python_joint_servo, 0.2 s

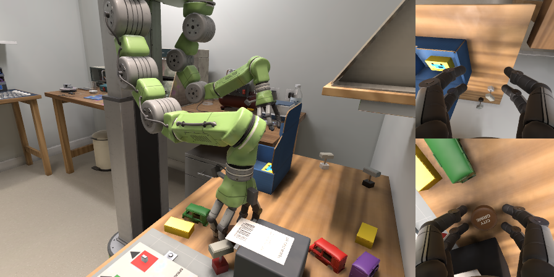R joints 15 15 24 64 133 130 48, 546 -325 795, -1 0 -100, 34 94 0, 60, tips 18 -37 147, 18 38 147, -18 39 147, -18 -39 147. L joints 5 -36 59 99 146 125 44, 453 190 908, 37 -13 -92, 3 99 -13, 66, tips 18 41 147, 18 -41 147, -18 -41 147, -18 41 147. Torso joints 698. Base. Camera 732 -762 1199, -49 80 -34, 85 53 3
right.servo_j([0.265, 0.264, 0.419, 1.115, 2.319, 2.267, 0.835])
right.gripper.move(0.060)
right.move_thumb(0.018, -0.037, 0.147)
right.move_index(0.018, 0.038, 0.147)
right.move_middle(-0.018, 0.039, 0.147)
right.move_ring(-0.018, -0.039, 0.147)
left.servo_j([0.091, -0.625, 1.029, 1.727, 2.544, 2.182, 0.770])
left.gripper.move(0.066)
left.move_thumb(0.018, 0.041, 0.147)
left.move_index(0.018, -0.041, 0.147)
left.move_middle(-0.018, -0.041, 0.147)
left.move_ring(-0.018, 0.041, 0.147)
torso.move(0.698)
base.move(0.000, 0.000, 0.000)

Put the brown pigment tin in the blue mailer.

right.servo_j([0.266, 0.266, 0.413, 1.114, 2.324, 2.257, 0.842])
right.gripper.move(0.035)
right.move_thumb(0.018, -0.025, 0.145)
right.move_index(0.018, 0.020, 0.143)
right.move_middle(-0.018, 0.020, 0.143)
right.move_ring(-0.018, -0.020, 0.143)
left.servo_j([0.090, -0.624, 1.029, 1.725, 2.543, 2.183, 0.771])
left.move_index(0.018, -0.042, 0.146)
